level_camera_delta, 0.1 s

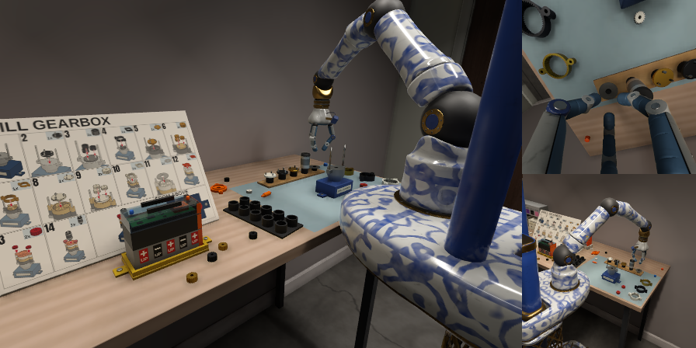R 228 224 1060, 0 100 -1, -99 0 14, 28, tips 0 -22 146, 19 11 147, -19 11 146. Base. Camera 332, 1 30 95, 100 -2 0

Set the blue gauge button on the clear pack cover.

R530504553501509500501t500500500i500500500m500500500 B500500500
